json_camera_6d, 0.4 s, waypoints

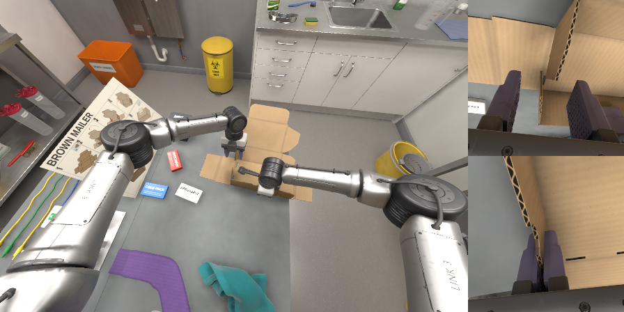R 121 135 667, 0 49 87, 23 -85 47, 3. L 2 -10 700, 1 69 73, 97 16 -17, 50. Base. Camera 694, 0 -49 -87
{"right": {"position": [0.121, 0.135, 0.667], "rotation": [-0.972, -0.206, 0.113, 0.235, -0.849, 0.474], "gripper": 0.003}, "left": {"position": [0.002, -0.010, 0.700], "rotation": [0.231, -0.709, 0.667, 0.973, 0.160, -0.166], "gripper": 0.050}, "base": [0.000, 0.000, 0.000]}

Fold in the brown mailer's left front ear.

{"right": {"position": [0.121, 0.135, 0.667], "rotation": [-0.972, -0.206, 0.113, 0.235, -0.847, 0.477], "gripper": 0.001}, "left": {"position": [0.012, -0.005, 0.748], "rotation": [0.213, -0.602, 0.769, 0.973, 0.200, -0.112], "gripper": 0.050}, "base": [0.000, 0.000, 0.000]}
